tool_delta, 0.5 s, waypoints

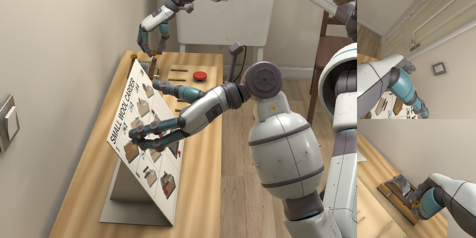R -90 797 1674, -1 100 1, -98 -1 -21, 15, tips 21 39 153, 34 75 155, 9 75 155. L -64 570 899, -92 15 37, 30 -36 89, 119, tips 21 14 152, 30 -130 154, 6 -130 154. Base. Camera 923, 0 55 83, 100 0 0

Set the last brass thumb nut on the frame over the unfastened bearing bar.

R500500517500500507485t501508498i499495499m500497499 L500500500 B500500500
